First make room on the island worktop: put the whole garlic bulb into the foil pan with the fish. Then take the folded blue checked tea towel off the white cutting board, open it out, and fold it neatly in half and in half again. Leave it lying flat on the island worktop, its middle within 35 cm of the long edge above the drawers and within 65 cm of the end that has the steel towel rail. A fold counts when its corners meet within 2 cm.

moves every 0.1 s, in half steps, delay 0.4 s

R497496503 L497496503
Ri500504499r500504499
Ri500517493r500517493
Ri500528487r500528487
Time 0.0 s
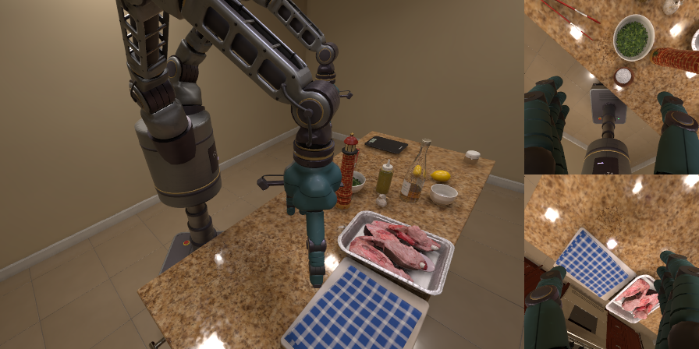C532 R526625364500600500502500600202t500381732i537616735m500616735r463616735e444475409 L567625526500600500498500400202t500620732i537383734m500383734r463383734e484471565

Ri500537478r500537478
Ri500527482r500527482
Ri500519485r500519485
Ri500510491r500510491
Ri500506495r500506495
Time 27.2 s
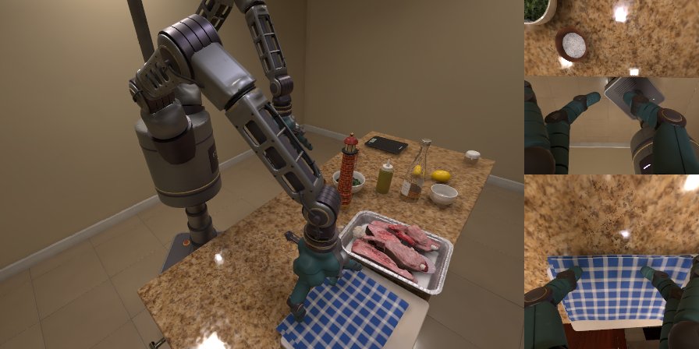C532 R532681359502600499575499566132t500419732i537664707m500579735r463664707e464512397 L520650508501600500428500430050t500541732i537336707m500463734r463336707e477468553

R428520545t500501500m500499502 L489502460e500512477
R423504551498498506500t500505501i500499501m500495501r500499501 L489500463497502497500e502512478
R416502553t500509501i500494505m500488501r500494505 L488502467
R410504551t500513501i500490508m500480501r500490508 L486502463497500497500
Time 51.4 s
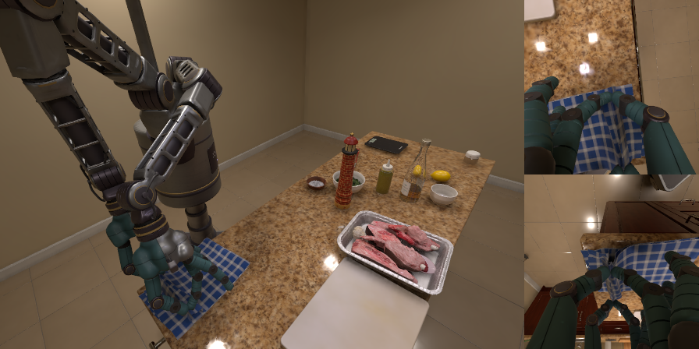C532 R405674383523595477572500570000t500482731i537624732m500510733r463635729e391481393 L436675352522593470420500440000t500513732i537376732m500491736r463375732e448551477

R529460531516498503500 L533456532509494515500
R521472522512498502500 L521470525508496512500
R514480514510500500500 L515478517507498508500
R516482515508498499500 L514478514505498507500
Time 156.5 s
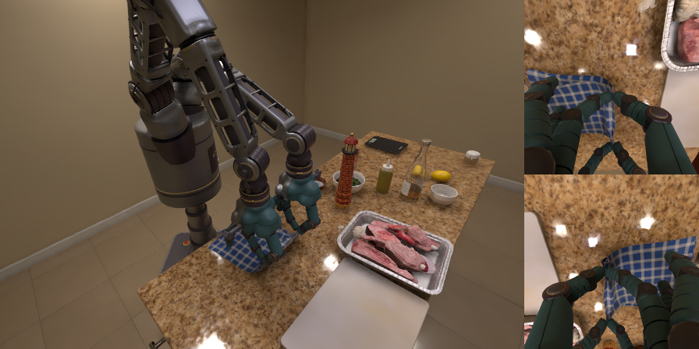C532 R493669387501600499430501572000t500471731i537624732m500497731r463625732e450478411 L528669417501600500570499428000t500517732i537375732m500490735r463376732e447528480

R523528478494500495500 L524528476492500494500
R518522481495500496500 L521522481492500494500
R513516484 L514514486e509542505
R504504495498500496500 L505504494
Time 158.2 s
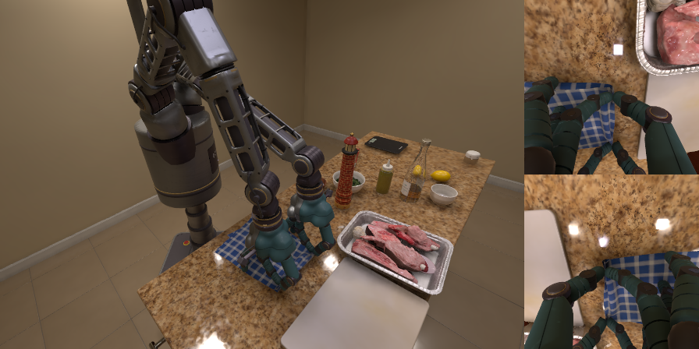C532 R504682375507599493431510571000t500471731i537624732m500497731r463625732e460492406 L539682405508599492569489429000t500517732i537375732m500490735r463376732e456549481

R507496495t500499501i500531481m500526503r500523487e502512491 L503494500t500511499i500469482m500486498r500469481e511538506
R508494493t500495501i500528482m500532504r500529482e503514493 L504494498t500516500i500473483m500479500r500472482e509542505
R506490492t500493502i500520485m500529504r500524482e498508493 L503490497t500517501i500480485m500477502r500480485e511534506
R504480495i500512490m500514502r500515488e489502491 L500482500t500510501i500488490m500488502r500488490e509520505
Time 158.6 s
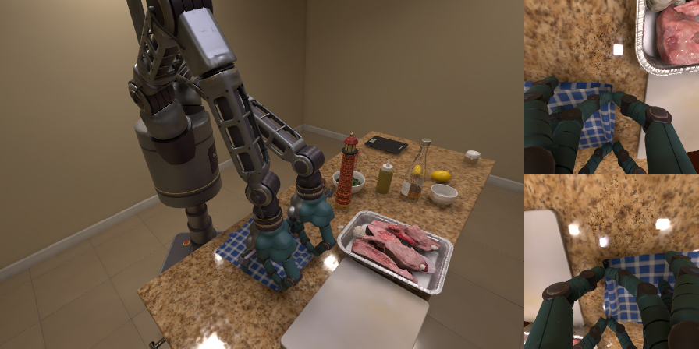C532 R504682375507599493431510571000t500471731i537626731m500497731r463626731e460492406 L539682405508599492569489429000t500517732i537374731m500490735r463374731e456550481

R500460500i500508494r500508493e475486493 L496460505e500492500
R491442505i500504497e467470499 L491440511500504500500t500501500r500496497e491466495
R475442516500502500500e468466502 L483438525502518501500m500501500
R460456524503502503500 L474452538504532501500
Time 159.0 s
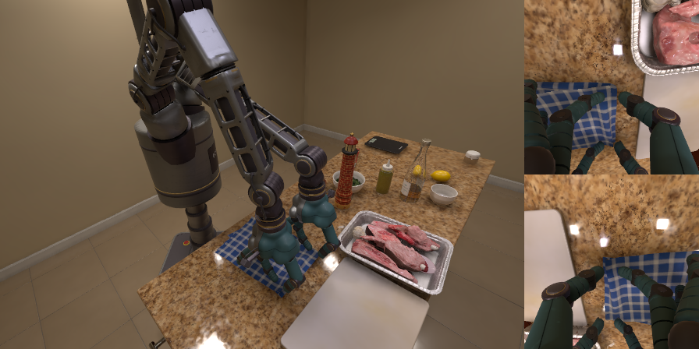C532 R506681373507599493431510571033t500468732i537658711m500529734r463659711e460493406 L540681403507599493569490429033t500532731i537342711m500470734r463341711e456554481

R450478527i500503497 L472474547507542501500
R447492527505502504500 L472488547507546501500
R447498527503502505500 L474494548509548502500
R447498527503502505500 L473494550509548502500
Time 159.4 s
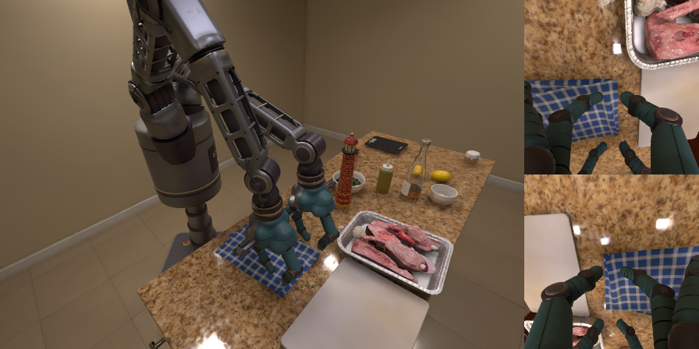C532 R504672374507599493431510572036t500467732i537662708m500531735r463664706e454485407 L539672405507599492565490425037t500534732i537337707m500469735r463335706e452543479

R446498529505502504500 L473494550509546502500
R446496529505502504500 L471494551507546503500e496480505
R445496527506502505500 L471494549507548503500
R447498527 L473494550507548503500
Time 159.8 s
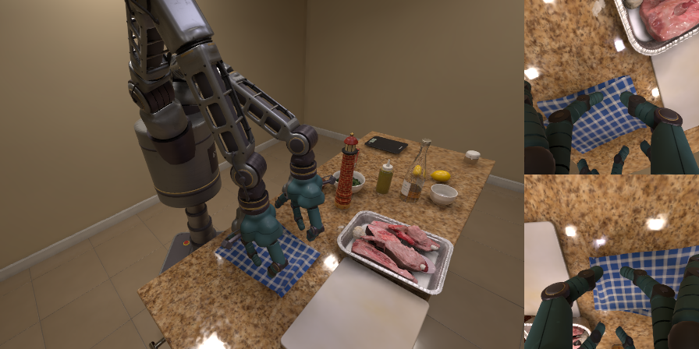C532 R493670380505600495432507573037t500467732i537661710m500531735r463664706e450480408 L533669416505600495531493405036t500534732i537336707m500469735r463336706e447531479

R450498527505500504500 L474494546506546502500
R453500529503502505500 L474498546504546501500
R459502531 L473502543504546498500
R464506532 L475504541504546498500
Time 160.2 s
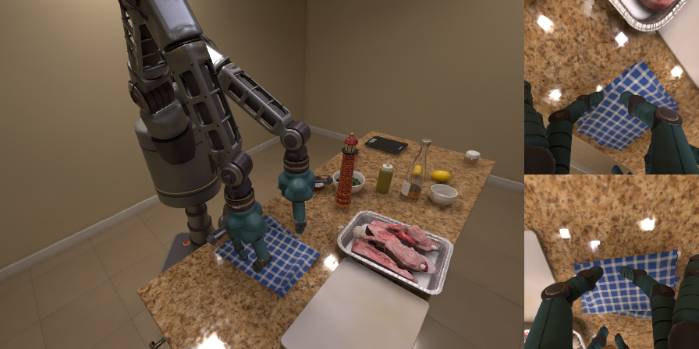C532 R481670385502600498433503574037t500467732i537661709m500531735r463664706e446478408 L527669427503600497495497400036t500534732i537336707m500469735r463336706e445521480

R467508532 L474506538504546495500
R469508532502502501500 L476508537502546494500
R469506532 L475506534503546493500
R469508532 L476506537505546494500
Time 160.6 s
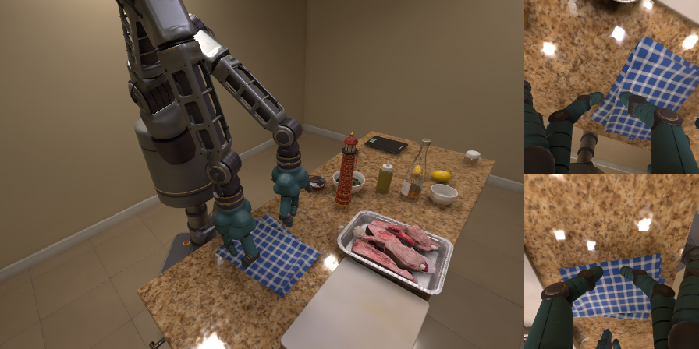C532 R472671391500600500433501574037t500467732i537661709m500531735r463664706e444476409 L521669436503600498460500409036t500534732i537336707m500469735r463336706e444512483

R469508532499502502500 L474508536505546494500
R471508533 L476508537505546494500
R471506536 L476508537506544492500
R471506533 L474506536506544492500
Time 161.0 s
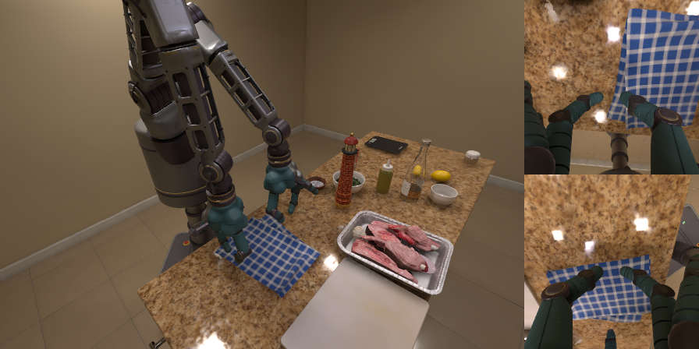C532 R466673397501600500434500575037t500467732i537661709m500531735r463664706e447476410 L516672443508600498430504429036t500534732i537336707m500469735r463336706e444504486

R471508530502502501500 L477508532506542492500
R474506526 L480506528505536494500
R482504519 L484504520505524497500
R489500514 L490500515504514498500
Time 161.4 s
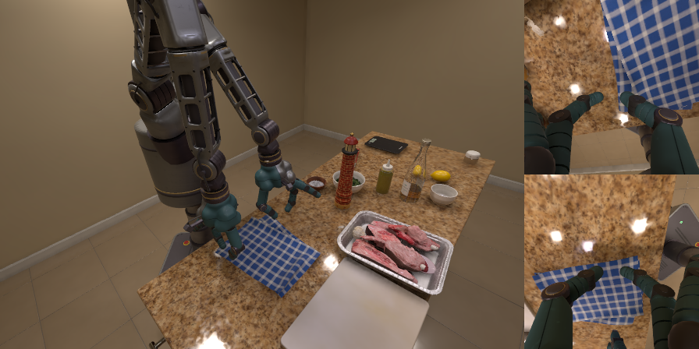C532 R460675404501600500435501576037t500467732i537661709m500531735r463664706e453477414 L512674450514599497410511459036t500534732i537336707m500469735r463336706e444498490

L495498509
hold
hold
hold
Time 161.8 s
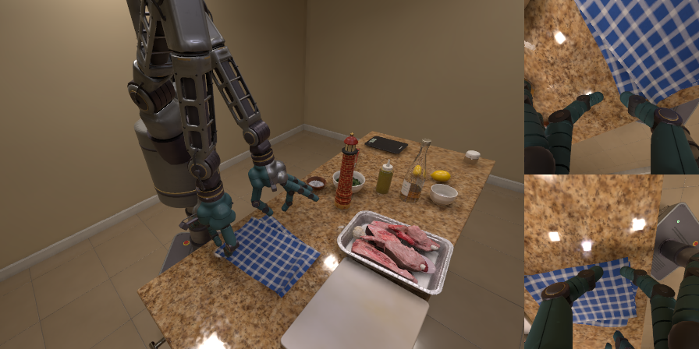C532 R456677409501600500435500576037t500467732i537661709m500531735r463664706e458478416 L508676455518598497403517482036t500534732i537336707m500469735r463336706e444495492

R497498503
hold
hold
Le515504504
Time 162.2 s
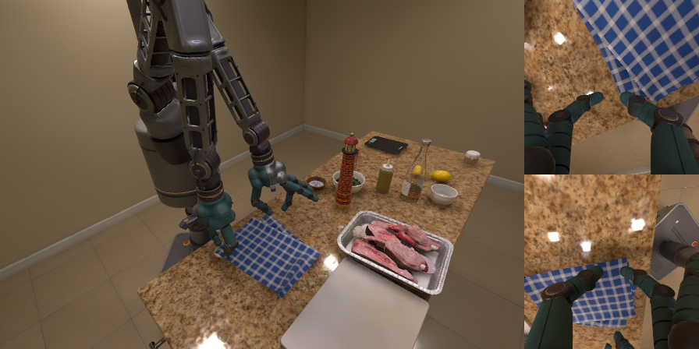C532 R455677409500600500435500576037t500467732i537661709m500531735r463664706e458479416 L508676455517598497403517484036t500534732i537336707m500469735r463336706e444495492

hold
R497498510501500498500 L492496501502496501500e503506497
R494498521507500495500 L478496498503490500500e481510485
R492500532510500490500 L463496496506482499500e451514471
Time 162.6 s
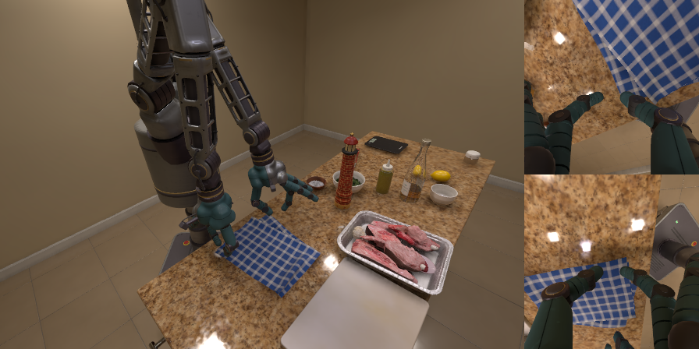C532 R455677409500600500435500576037t500467732i537661709m500531735r463664706e458479416 L508676456517598497403517483036t500534732i537336707m500469735r463336706e444495492

R490500541514498486500 L449494493507474501500e430522459
R490502548517498485500e414518431 L445494489508472499500e420526456
R493500551518498484500e410522430 L446496490510472498500e419530458
R494502552519498482500e409528432 L445498492510472498500e419534460
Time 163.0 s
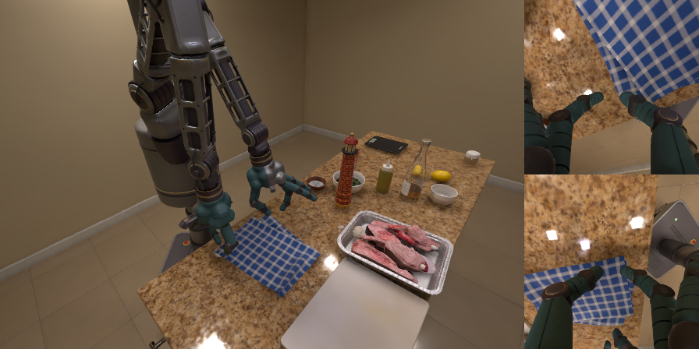C532 R455677411502600503436499576037t500467732i537661709m500531735r463664706e456479414 L505676455517599500404516479036t500534732i537336707m500469735r463336706e444494492

R493504556522498482500e410534433 L451508494505472497500e440534470
R490504564523498480500e411544431 L458520495501472496500e466530478
R490506567523498480500 L464528500497474497500e490528484
R490506567523500480500 L472528503497478497500e502520491
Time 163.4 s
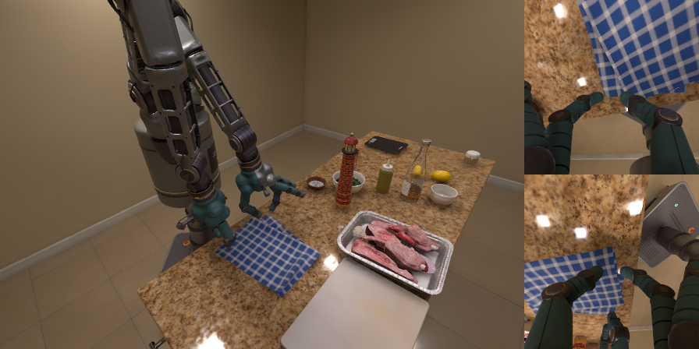C532 R454678421511598514434497575037t500467732i537661709m500531735r463664706e444481404 L494675453516598509411519459036t500534732i537336707m500469735r463336706e428498484

R492506555519500482500 L489522514498486499500
R493504541514500486500 L509508520497496500500
R496500525 L521500525
L523498526
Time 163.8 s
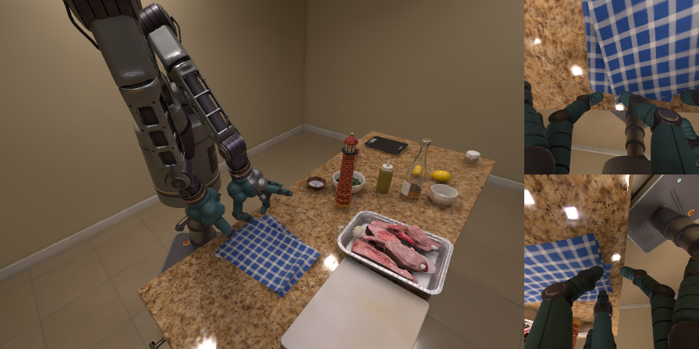C532 R453679433522593528432494574037t500467732i537661709m500531735r463664706e429487393 L486680452516598513422521441036t500534732i537336707m500469735r463336706e419503479

L520498526
L519498528
L517498527
L518496525
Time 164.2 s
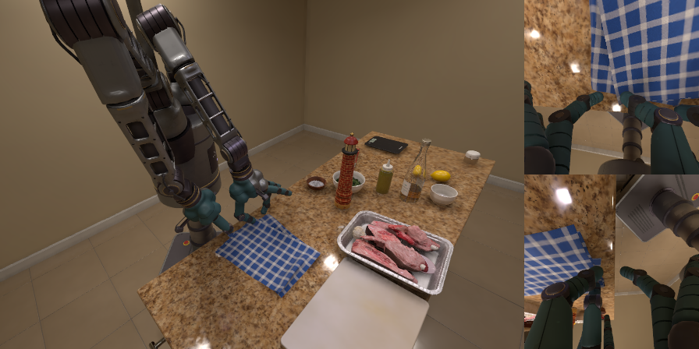C532 R452680440529589536432493573037t500467732i537661709m500531735r463664706e423494387 L488683456516598513424521438036t500534732i537336707m500469735r463336706e422504480

L518492525
L517486524
L504472511499498502500
L488460496496494502500
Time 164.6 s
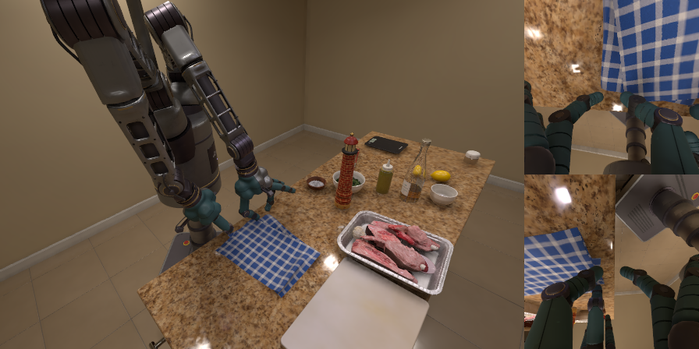C532 R452680440529589536432493573037t500467732i537661709m500531735r463664706e422494387 L492683461516598513424520438036t500534732i537336707m500469735r463336706e428503482

L469468478492488507500
L455488466488482511500
L452502461487480516500
L453504460486482517500
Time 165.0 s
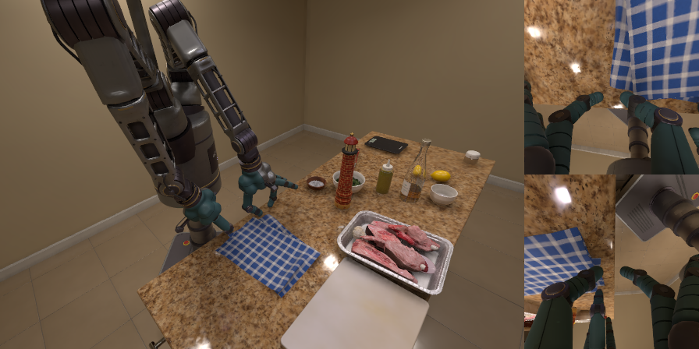C532 R452680440529588536432493573037t500467732i537661709m500531735r463664706e422494387 L495680464515598512424519437036t500534732i537336707m500469735r463336706e431499484

L462502467487484513500
L471500479490488510500
L480498489
hold
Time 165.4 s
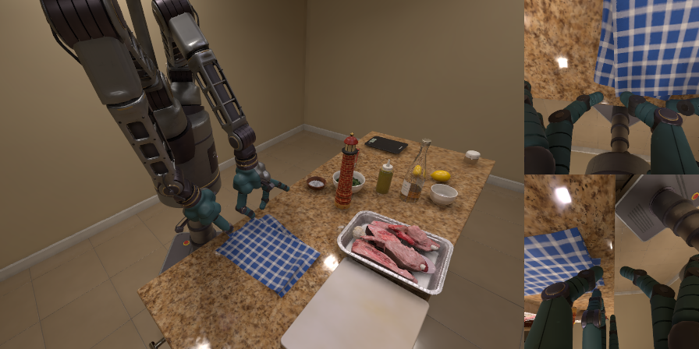C532 R452680440529588536432493573037t500467732i537661709m500531735r463664706e423494387 L486678457506600505432508427036t500534732i537336707m500469735r463336706e433495487

L497498500499500502500
hold
hold
hold
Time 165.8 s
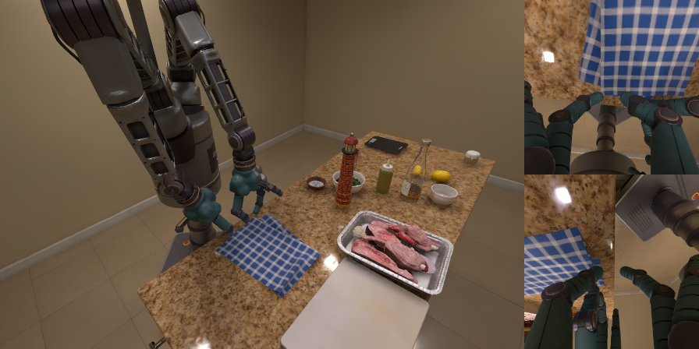C532 R452680440529589536432493573037t500467732i537661709m500531735r463664706e423494387 L481678452501600500437501422036t500534732i537336707m500469735r463336706e438494490

hold
R498498506
hold
hold
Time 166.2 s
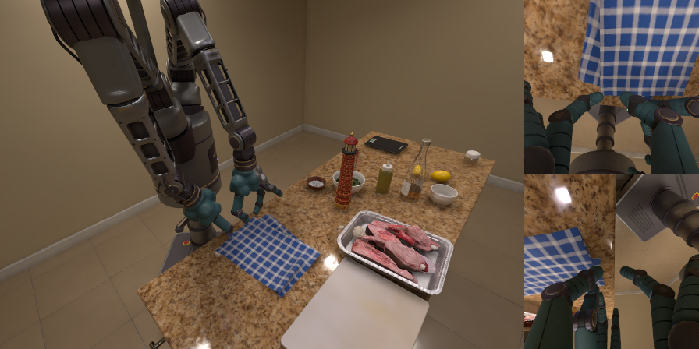C532 R452680440529589536432493573037t500467732i537661709m500531735r463664706e423494387 L481678452500600500437500422036t500534732i537336707m500469735r463336706e439494490

hold
R495506503 L493506499
R495514503 L487516497
R495518503 L484524497
R495518503 L487526497
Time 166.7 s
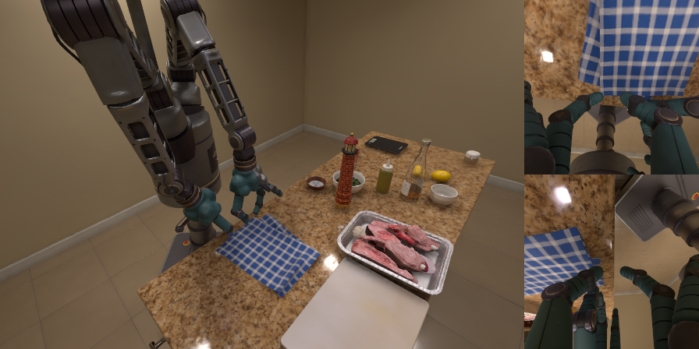C532 R452680440529589536432493573037t500467732i537661709m500531735r463664706e423494387 L481678452500600500437500422036t500534732i537336707m500469735r463336706e439494490

R495516503 L493522499
R497512503500500500500 L496516502
R496512505
hold
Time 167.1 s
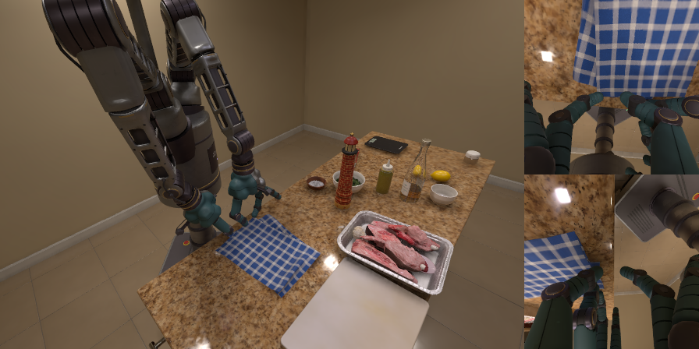C532 R452684440530588536432493573037t500467732i537661709m500531735r463664706e423497385 L479683451500600500437500422036t500534732i537336707m500469735r463336706e439497489

hold
Rt500497502 L501502506t500497501m500505500
L501502508
Rt500496502 L502502510t500496501m500505500
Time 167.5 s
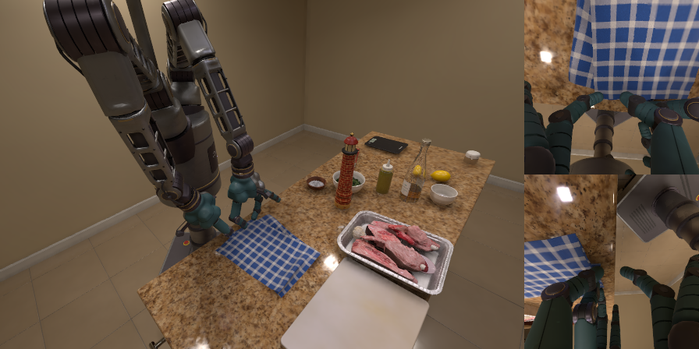C532 R452685440531588535432495573035t500468731i537661709m500531735r463664706e424500384 L478685451500600499437500422036t500533731i537336707m500469735r463336706e440499487

Rt500495502 L502504510t500495500m500505500
L502504510t500495500m500505500
Rt500495503 L502504510t500499500m500505500
Rt500494503 L502504510t500501500m500505500
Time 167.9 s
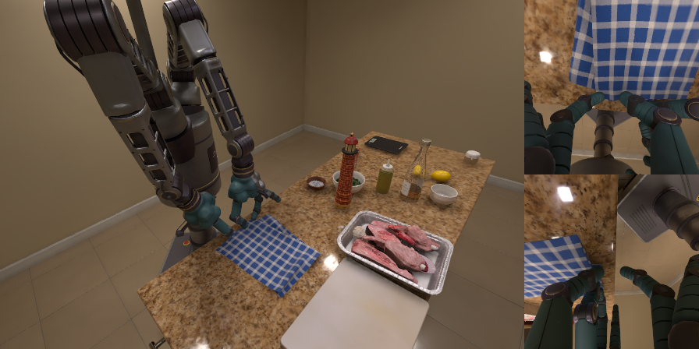C532 R452685440531588535432495573034t500469731i537661709m500531735r463664706e424500384 L478685451500600499437499422030t500532732i537336707m500473735r463336706e441499488

L502502510m500505500
L502504510m500505500
Rt500493503 L502504510m500505500
L502502510m500505500
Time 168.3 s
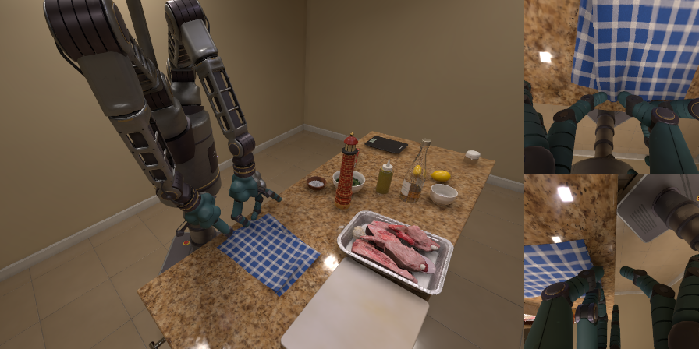C532 R452684440531588535432495573035t500468731i537661709m500531735r463664706e424500384 L479685452500600499437499422021t500528732i537336707m500479735r463336706e442499489

L502502510m500505500
Rt500493503 L501504508m500505500
Rt500492503 Lm500506500
Lm500506499
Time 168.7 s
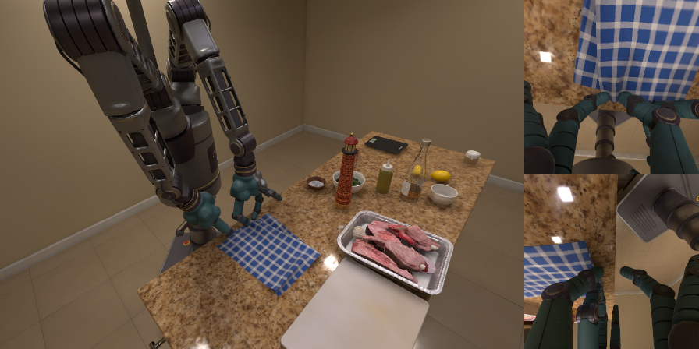C532 R452684440531588535432495573035t500468732i537661709m500531735r463664706e424500384 L480685453500600499437499422017t500530732i537336707m500484735r463336706e443499489

Lt500500501m500507499
L499504504t500496499i500501501m500507497r500501501
Rt500492503 Lt500489497i500508506m500516493r500508507
Rt500491503 Lt500482494i500510508m500526487r500510508
Lt500481493i500510508m500527486r500510508
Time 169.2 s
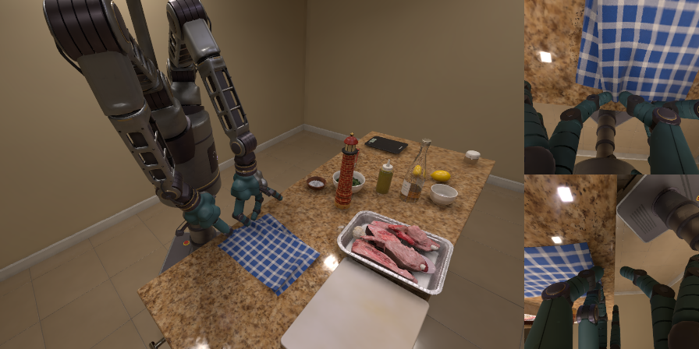C532 R452684440531588535432495573035t500468732i537661709m500531735r463664706e423499384 L481685454500600499437499422014t500531732i537336707m500489735r463336706e443498489

Li500510507r500510508
Li500510507r500510507
Li500511507r500511507
Rt500490503 Li500511507r500511507
Li500511506r500511507
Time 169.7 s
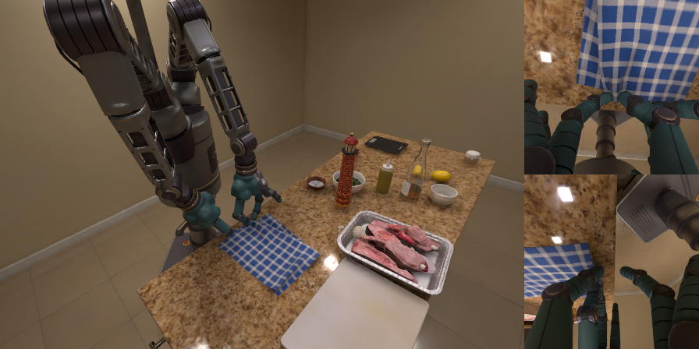C532 R452684440531588535432495573035t500468732i537661709m500531735r463664706e423499384 L481685454500600499437499422011t500530732i537345714m500491735r463345714e443498489

Li500511506r500511506
Li500511506r500510505
Li500508505r500507504
Li500508504r500508503
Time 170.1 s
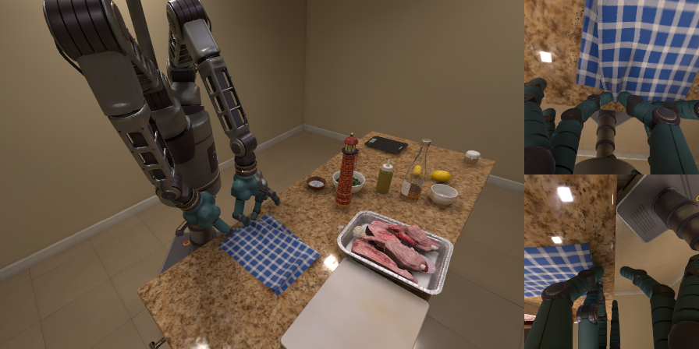C532 R452684440531588535432495573036t500467732i537661709m500531735r463664706e423499384 L481685454500600499437499422011t500529731i537358723m500491735r463358723e443499489

Rt500490503
hold
hold
hold
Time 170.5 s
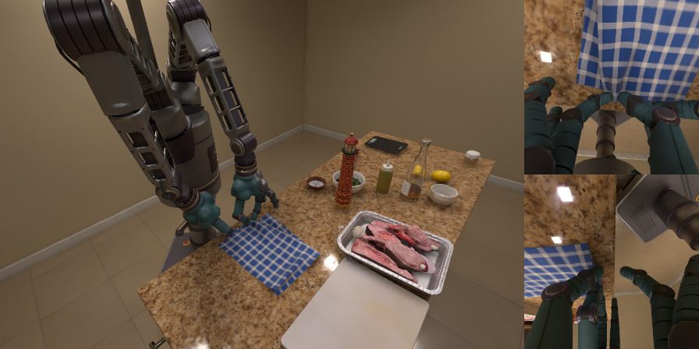C532 R451684440531588535432495573036t500467732i537661709m500531735r463664706e423499384 L481685454500600499437499422011t500529731i537371730m500491735r463370730e443499489

hold
hold
Rt500489503
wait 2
R497504503 L498496506
R499496504 L499488504
R502486507t500491502 L503480505
R504478514t500495501 L506474505
R510480523t500504499 L509474505
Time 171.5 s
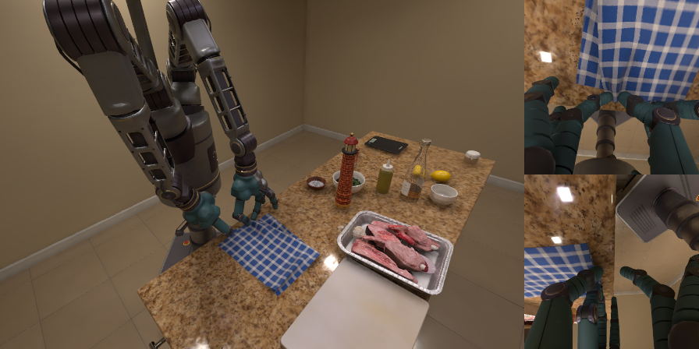C532 R451684440531588535432495573037t500466732i537661709m500531735r463664706e423499384 L481685454500600499437499422011t500529731i537376732m500491735r463376732e443499489

R513488528t500508498 L509480505
R511496527t500508498
R509498520
Rt500503499
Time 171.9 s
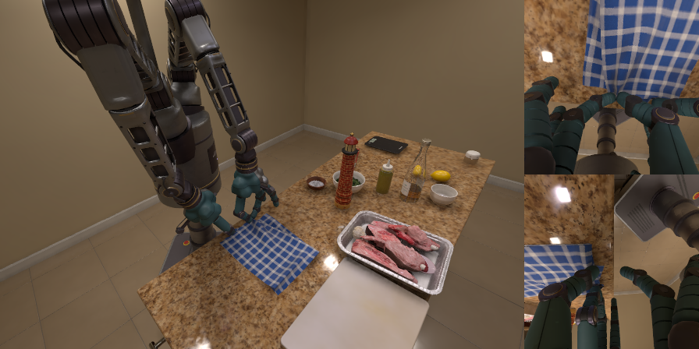C532 R452681442530588536432493573046t500458734i537661709m500531735r463664706e423496386 L482681454500600500437500422000t500525730i537376732m500497732r463376732e442496490

hold
R496496505 L497496503
hold
hold
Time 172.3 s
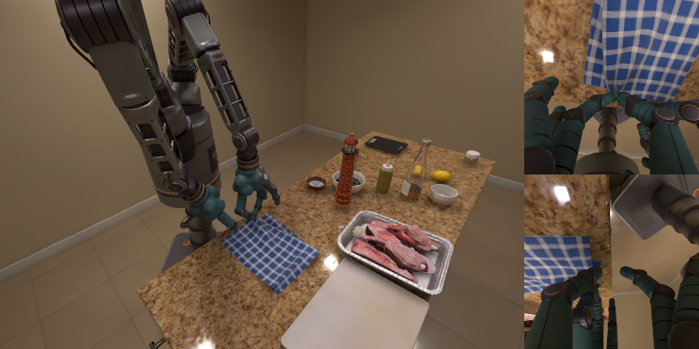C532 R455681446530588536432493573038t500465732i537661709m500531735r463664706e428496387 L483680454500600500437500422000t500525730i537376732m500497732r463376732e442495491

hold
L499498502
hold
L499496502
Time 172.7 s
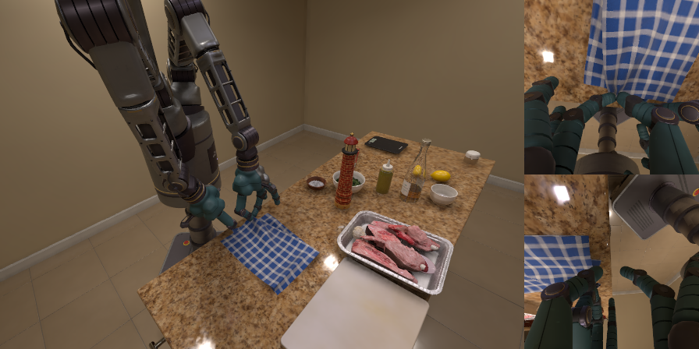C532 R455681446530588536432493573037t500466732i537661709m500531735r463664706e428496387 L483680454500600500437500422000t500525730i537376732m500497732r463376732e442495491

L499496502
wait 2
R493494497
R486492489
R485488477496500502500
R488490467492500507500
